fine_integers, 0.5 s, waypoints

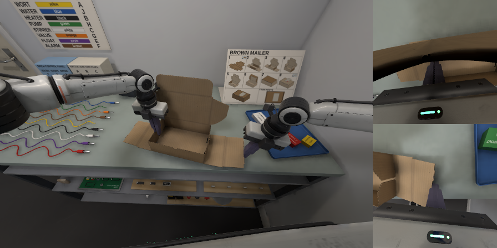R 385 -277 31, 6 15 -99, -37 -92 -16, 0. L 537 85 43, -1 -4 -100, -37 -93 4, 2. Base. Head -6 48. Camera 148 -8 515, 66 -7 -74, -11 -99 0
38484,-27663,3074,-29267,5683,-471,0,53668,8531,4299,30461,-5776,-91,221,0,0,0,-1053,8393

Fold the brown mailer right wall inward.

40427,-23010,9398,-27089,5258,-1073,3000,53412,8115,4200,30810,-5843,-1,0,-4,-7,2,-1051,8391
